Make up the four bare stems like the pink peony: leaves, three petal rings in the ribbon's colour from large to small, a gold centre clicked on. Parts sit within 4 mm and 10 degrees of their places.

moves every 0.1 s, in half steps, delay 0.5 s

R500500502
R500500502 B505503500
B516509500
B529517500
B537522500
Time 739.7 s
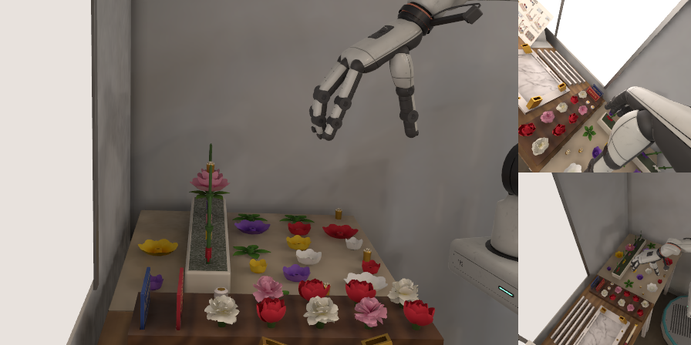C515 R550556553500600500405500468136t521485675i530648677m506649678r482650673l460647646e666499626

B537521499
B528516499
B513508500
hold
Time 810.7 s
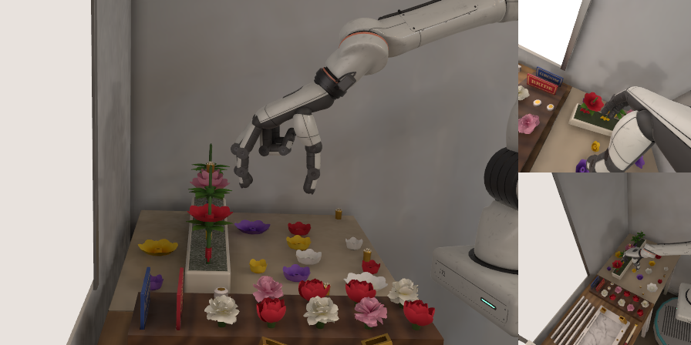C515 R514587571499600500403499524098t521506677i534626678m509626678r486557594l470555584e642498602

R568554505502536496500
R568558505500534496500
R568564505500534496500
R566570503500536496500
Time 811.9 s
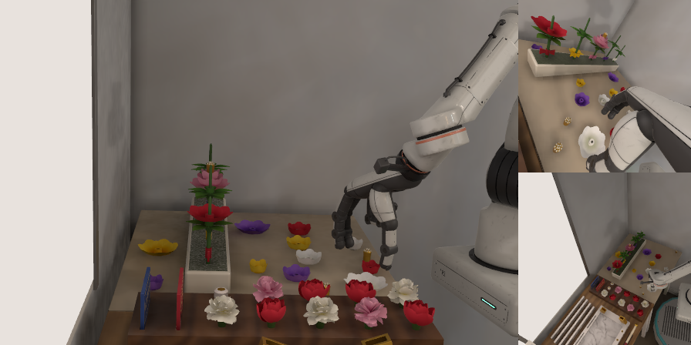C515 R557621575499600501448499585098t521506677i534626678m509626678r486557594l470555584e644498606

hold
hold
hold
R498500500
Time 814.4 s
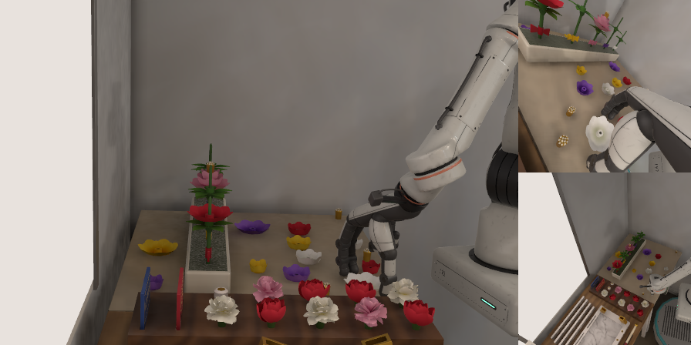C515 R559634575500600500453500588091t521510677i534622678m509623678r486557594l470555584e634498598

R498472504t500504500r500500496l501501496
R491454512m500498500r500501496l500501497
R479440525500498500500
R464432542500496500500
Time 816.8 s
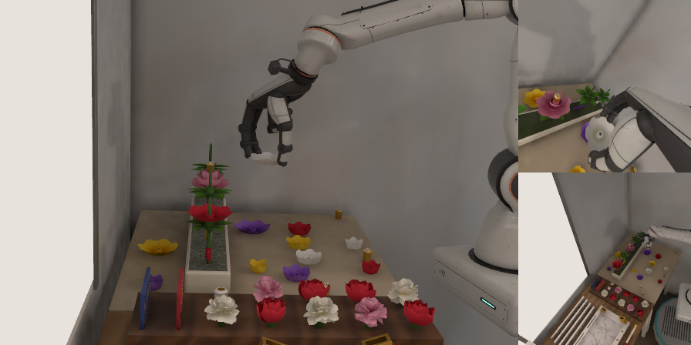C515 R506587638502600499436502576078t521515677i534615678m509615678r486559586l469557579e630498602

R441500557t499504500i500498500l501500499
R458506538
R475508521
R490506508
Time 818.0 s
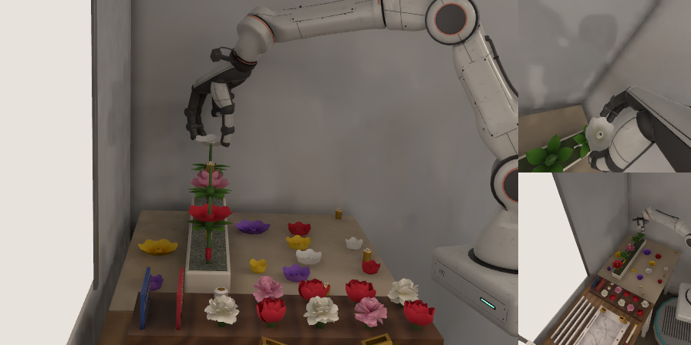C515 R474585669501600500431501573078t520515677i534615678m509615678r486558586l470557578e598508615

hold
R502496498
hold
R502498500
R500502500t501504500
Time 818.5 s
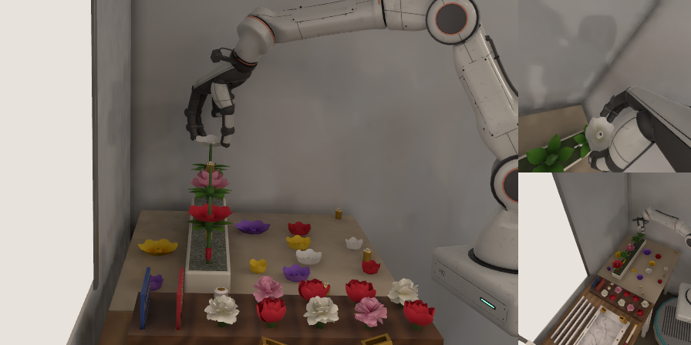C515 R474586669500600500431500573078t520515677i534615678m509615678r486558586l470557578e598508615

R498508500
R500512500
R502514500
R502514500
R502520500
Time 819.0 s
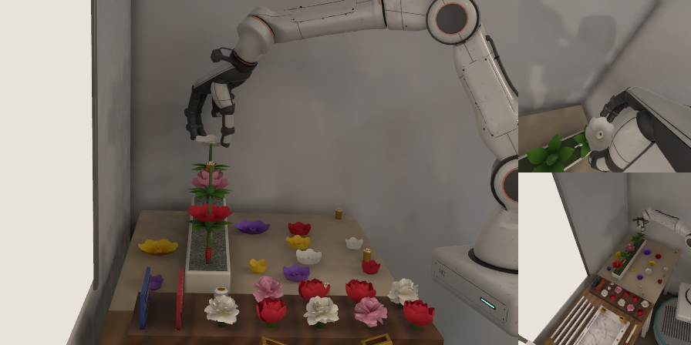C515 R474586669500600500431500573078t520515677i534615678m509615678r486558586l470557578e598508615

R502528500
R502532498
R502530498
R504524498
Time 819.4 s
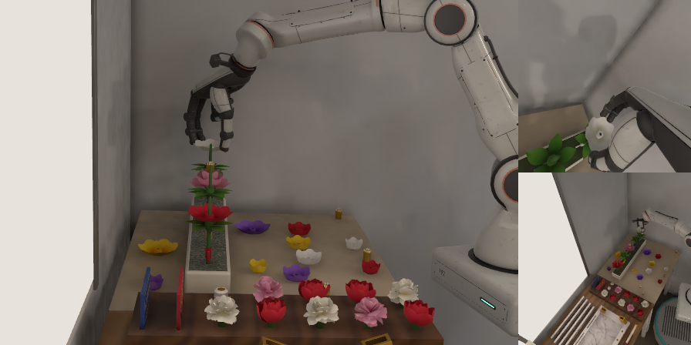C515 R474589669501600500431501573078t521515677i534615678m509615678r486558586l470557578e597509615

R504516500
R502506500
R502502498
Rt501502500i500499500m500499500
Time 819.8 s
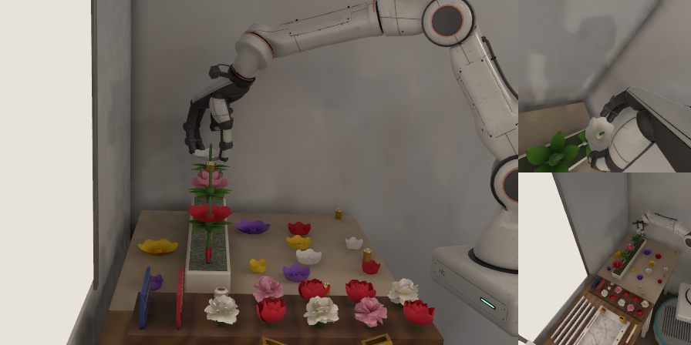C515 R473595669501600500431501573078t521515677i534615678m509615678r486558586l470557578e596509616

Rt500499500i500499500m500499500
Ri500501500m500501500
Rt500498500i500502500m500502500
Rt500498500i500503500m500503500
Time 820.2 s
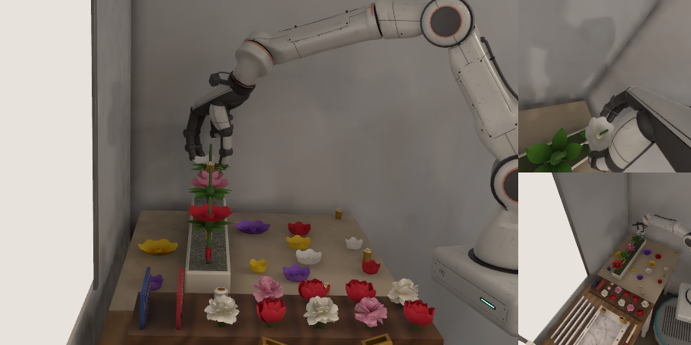C515 R474598669500600500431500573078t521515677i534615678m509615678r486558586l470557578e596510616

R502498500t500497500i500503500m500503500
Rt500492500i500508500m500509500r500500503l500500502
Rt501494500l500498504
Ri500505500m500506500
Rr499500503l501499503
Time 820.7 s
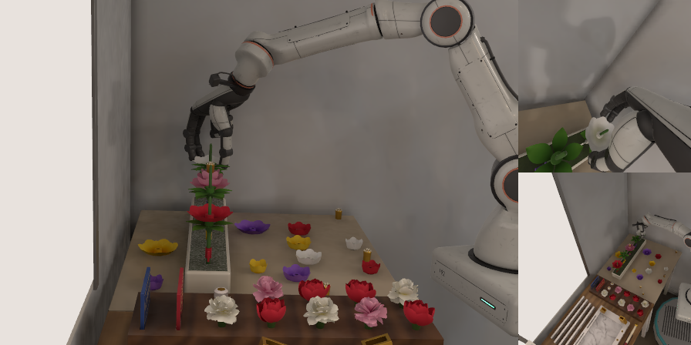C515 R474599669500600500431500573081t521514677i534617678m509616678r486558586l470557578e596510616

Rl501500503
Rr500500503
Rr500499502
Rr500499502
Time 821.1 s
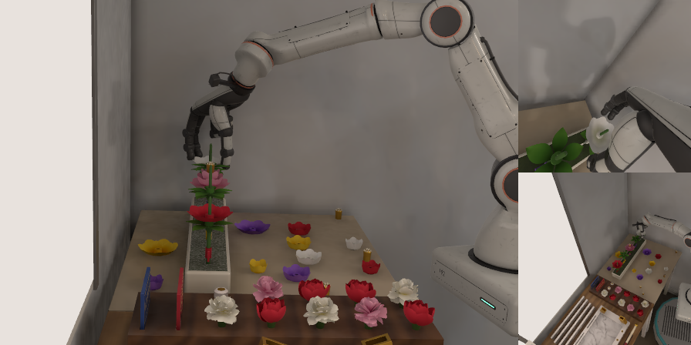C515 R474599669500600500431500573096t521507677i534624678m509624678r486558588l469556580e596510616

hold
R502490500
R502478500
R508458496
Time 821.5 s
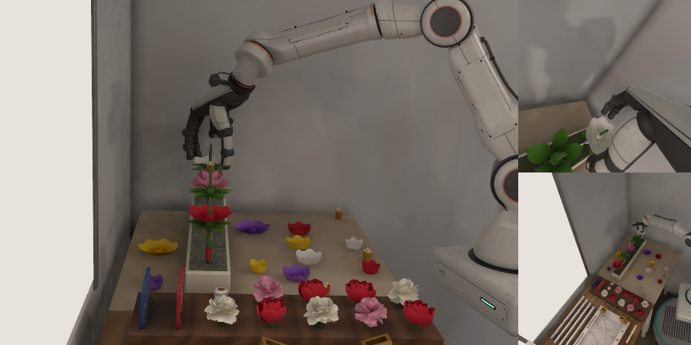C515 R474599669500600500431500573098t522507677i534626678m509626678r486558592l470555584e596510616

R516438491500504500500
R527426487500508500500
R541430484500512500500
R551430478500516500500
R557422469500518498500
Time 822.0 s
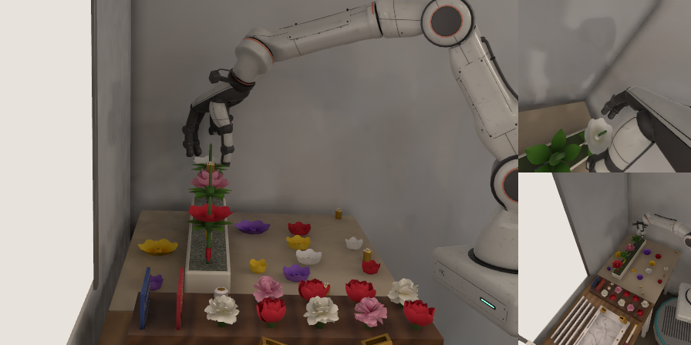C515 R474596669500600500431500573098t522507677i534626678m509626678r486557594l470555584e596510616

R556424467500518498500
R554440467500518498500
R549470470500514496500
R541502474500512496500
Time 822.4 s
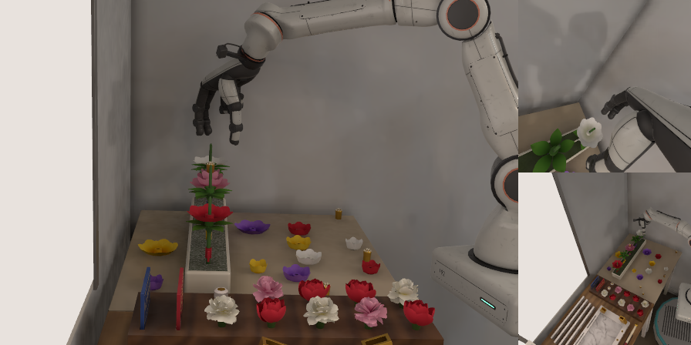C515 R480581666500600500437500578098t522507677i534626678m509626678r486557594l470555584e603506613

R535540478498512498500
R531574480498516498500
R525596485500518498500
R517604487500516498500
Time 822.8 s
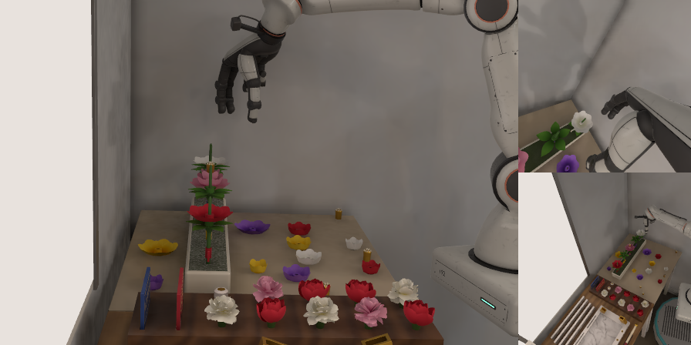C515 R492567659499600500448499585098t522507677i534626678m509626678r486557594l470555584e613501608

R512608491500512498500
R510610496
R508610496500502500500
R506606498
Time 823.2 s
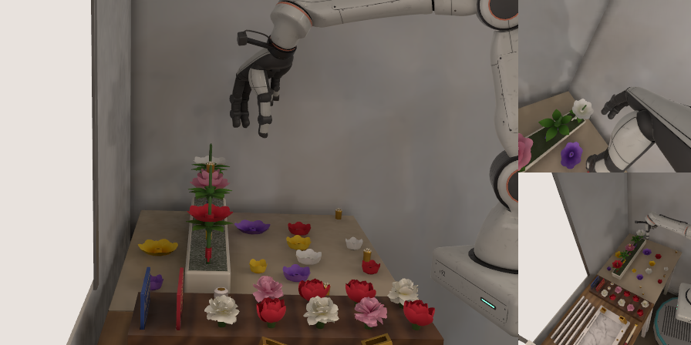C515 R499578655500600500458500591098t522507677i534626678m509626678r486557594l470555584e619500606

R504598498
R502582498
R502564498
R502548500
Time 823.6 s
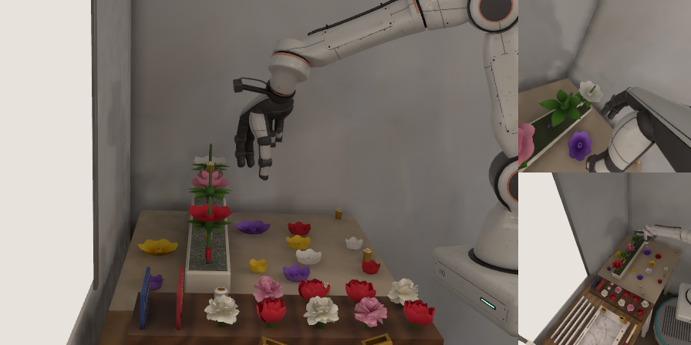C515 R501602653501600500465500594098t522507677i534626678m509626678r486557594l470555584e614501606

R502528500
hold
hold
hold
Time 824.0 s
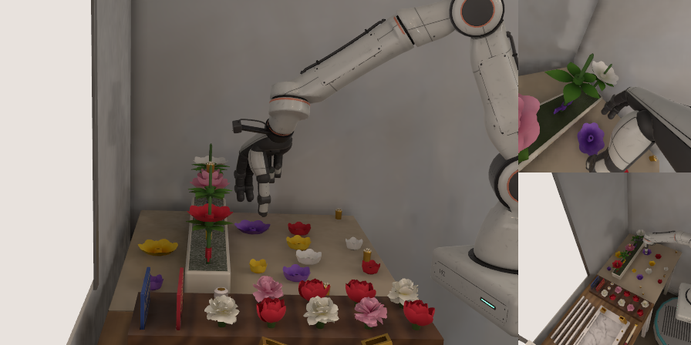C515 R502622653501600500465500594098t522507677i534626678m509626678r486557594l470555584e606504607

hold
hold
hold
R502498502
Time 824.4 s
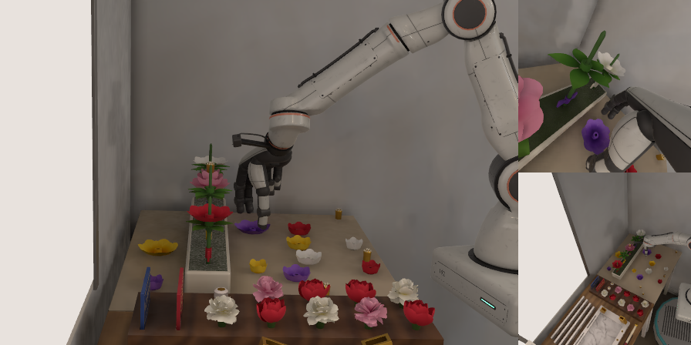C515 R502628653500600500465500594098t522507677i534626678m509626678r486557594l470555584e603505608

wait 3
R500510500
R500522500
R502526500
R502520500
R502514500
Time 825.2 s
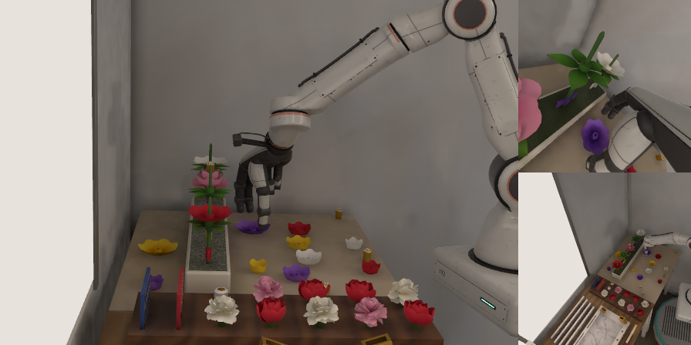C515 R502628653500600500465500594098t522507677i534626678m509626678r486557594l470555584e603505608

R500508500
hold
hold
Rt500502500i500499500m500497500
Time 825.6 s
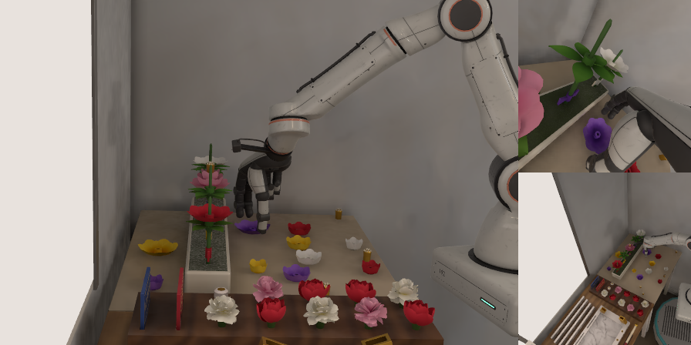C515 R502632653501600500465500594098t522507677i534626678m509626678r486557594l470555584e601506608

Rt500507500i500493500m500492500
Rt500511500i500489500m500488500
Rt500511500i500489500m500488500
Rt500510500i500491500m500495500
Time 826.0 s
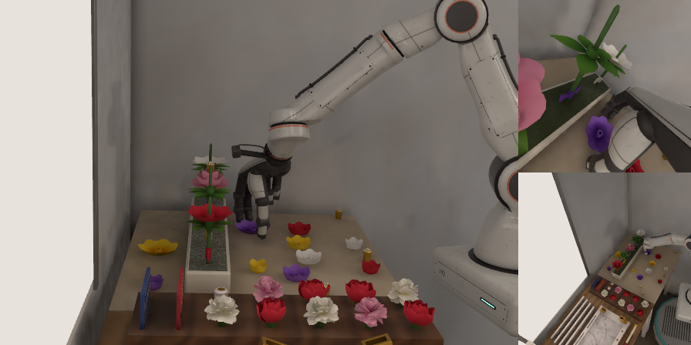C515 R502634653501600500465500594098t522507677i534626678m509626678r486557594l470555584e599507609

Rt499497500m500501500
Rt500501500i500499500m500498500r500500499
Rt500503499r500500497l500501497
R502496500t501505500r500500496
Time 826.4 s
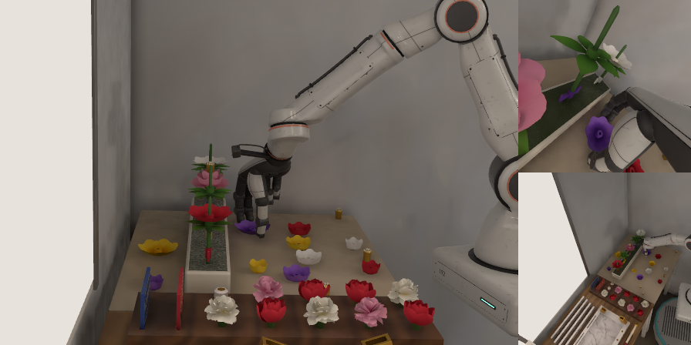C515 R502634653500600500465500594079t522515677i534615678m509616678r486557594l470555584e599507609

R502486500t500505500i499499500m500497500r500500496l501500496
R502468500m500497499r500501496l501501497
R502442500i500498499l500501497
R502420498t500504500r500501498
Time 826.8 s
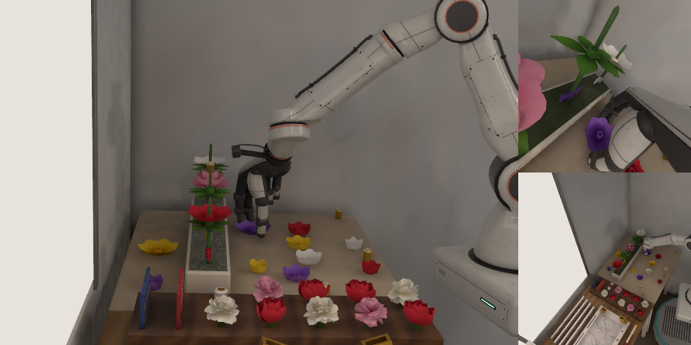C515 R502634653500600500465500594079t521514677i534613678m509615678r486557592l470555583e599507609

R502406498
R500396498
R498392498
R496390498500498498500
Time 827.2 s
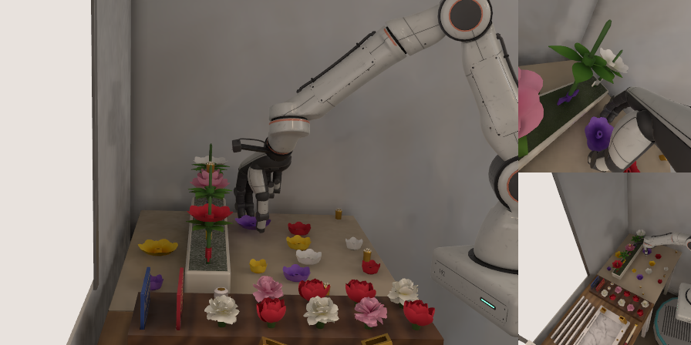C515 R502629653500600500465500594078t522515677i533614678m509615678r486558588l470557579e601506608

R496390498500492498500
R494390496500484500500
R492392496500478500500
R488392497500474500500
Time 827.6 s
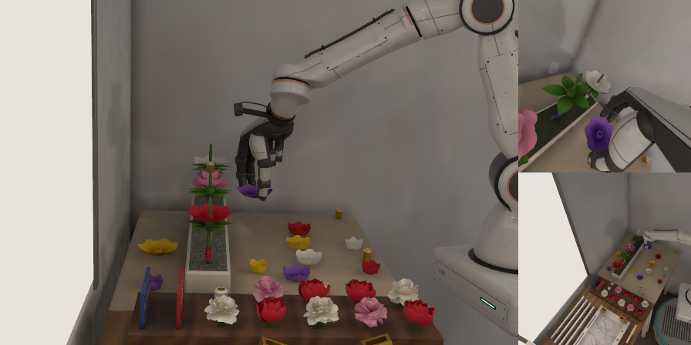C515 R502608653500600500465500594078t522514677i534613678m509615678r486558586l469557578e610502606

R484396493498474500500
R480400491498474500500
R471422487500476500500
R467450486500480500500
